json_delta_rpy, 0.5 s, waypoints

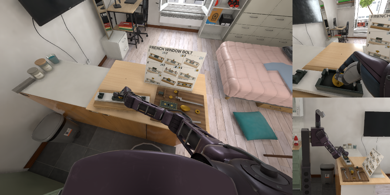R 482 211 115, 13 67 -73, 98 -20 0, 1, tips 13 27 104, 14 44 106, 5 38 55, -8 35 48, -18 35 44. Base. Head 5 59. Camera 119 4 685, 52 4 -86, 8 -100 0

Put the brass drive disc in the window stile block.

{"arm": {"position": {"x": -0.1, "y": -1.0, "z": -2.1}, "rotation": {"roll": 0.0, "pitch": 0.0, "yaw": 0.2}, "grip": 0.00, "thumb": {"thumb_x": 0.5, "thumb_y": 8.8, "thumb_z": -2.6}, "index": {"index_x": 0.9, "index_y": -6.4, "index_z": -1.9}, "middle": {"middle_x": 0.0, "middle_y": 0.1, "middle_z": 0.0}, "ring": {"ring_x": -0.1, "ring_y": -0.7, "ring_z": 0.6}, "little": {"little_x": 0.2, "little_y": 0.0, "little_z": -0.1}}}
